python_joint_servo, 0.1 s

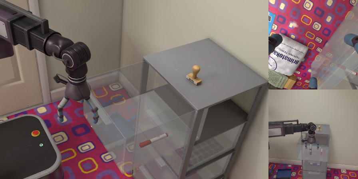R joints 67 52 52 0 -90 -67, 267 -500 205, 0 0 -100, 100 0 0, 120, tips 0 -68 147, 59 34 147, -59 34 147. Torso joints 636. Camera -43 -1296 1031, 43 64 -64, 86 -51 7
arm.servo_j([1.162, 0.052, 0.052, -0.001, -1.570, -1.162])
arm.gripper.move(0.120)
arm.move_thumb(0.000, -0.068, 0.147)
arm.move_index(0.059, 0.034, 0.147)
arm.move_middle(-0.059, 0.034, 0.147)
torso.move(0.636)

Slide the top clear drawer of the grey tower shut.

torso.move(0.617)
